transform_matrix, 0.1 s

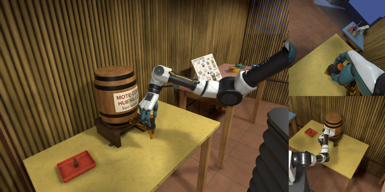R 515 -329 183, -1 0 -100, 46 89 -1, 31, tips 15 25 124, 24 71 125, 5 71 125, -9 40 63, -21 39 56. Base. Camera 414 359 621, 17 -90 -40, -99 -16 -5
matrix: -0.886 0.464 -0.010 0.515 0.465 0.886 -0.002 -0.329 0.008 -0.006 -1.000 0.183; gripper: 0.031; thumb: 0.015 0.025 0.124; index: 0.024 0.071 0.125; middle: 0.005 0.071 0.125; ring: -0.009 0.040 0.063; little: -0.021 0.039 0.056
base: 0.000 0.000 0.000

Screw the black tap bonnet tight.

matrix: -0.562 0.827 -0.002 0.515 0.827 0.562 -0.001 -0.328 0.000 -0.003 -1.000 0.182; gripper: 0.016; thumb: 0.019 0.059 0.111; index: 0.022 0.052 0.120; middle: 0.006 0.054 0.119; ring: -0.009 0.040 0.061; little: -0.020 0.040 0.055
